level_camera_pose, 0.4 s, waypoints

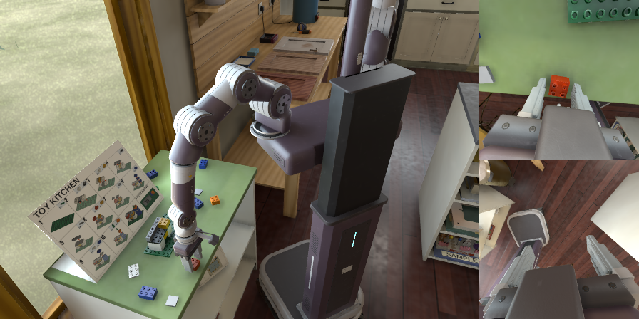R 522 640 1349, 0 100 0, 91 0 41, 94. L -199 920 677, 1 100 0, 43 0 90, 46. Base. Camera 945, -3 60 80, 100 5 0
R630660587500600500591500541094 L450730419501600500543500590046 B500500500

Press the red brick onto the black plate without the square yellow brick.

R631660588 L450732419501600500543500590046
